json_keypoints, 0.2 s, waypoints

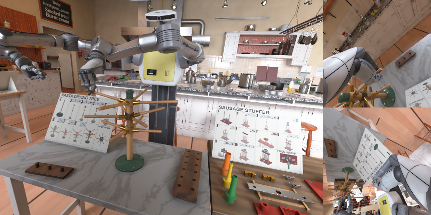R 488 -551 380, 6 99 -14, -50 -9 -86, 0, tips 17 40 134, 20 53 135, 7 47 74, -11 45 66. L 549 -211 337, 0 14 -99, -100 2 0, 2, tips 16 -37 134, 17 -63 136, 7 -48 68, -11 -46 60. Base. Camera 1145 250 471, -94 -20 -27, -22 97 6
{"right": {"points": [480.1, -669.2, 396.5, 492.7, -549.7, 388.7, 482.6, -551.4, 371.5], "thumb": [16.9, 40.3, 133.6], "index": [20.1, 53.0, 135.0], "middle": [7.0, 47.1, 73.8], "ring": [-10.7, 44.6, 65.8]}, "left": {"points": [549.0, -228.5, 455.6, 538.2, -211.1, 336.9, 560.0, -211.4, 336.9], "thumb": [16.4, -37.5, 134.0], "index": [17.4, -62.6, 135.6], "middle": [7.3, -48.3, 68.2], "ring": [-10.7, -46.4, 59.9]}, "base": [0.0, 0.0, 0.000]}

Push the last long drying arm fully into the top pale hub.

{"right": {"points": [480.0, -669.6, 396.4, 492.6, -550.1, 388.5, 482.5, -551.8, 371.3], "thumb": [17.9, 44.2, 132.7], "index": [19.9, 56.0, 135.0], "middle": [7.0, 47.1, 74.2], "ring": [-10.7, 44.6, 65.7]}, "left": {"points": [548.6, -231.4, 457.5, 533.2, -213.9, 338.8, 564.3, -214.4, 338.8], "thumb": [15.4, -29.5, 134.0], "index": [16.4, -70.6, 135.6], "middle": [7.3, -47.3, 73.2], "ring": [-10.7, -44.4, 64.9]}, "base": [0.0, -0.1, 0.000]}
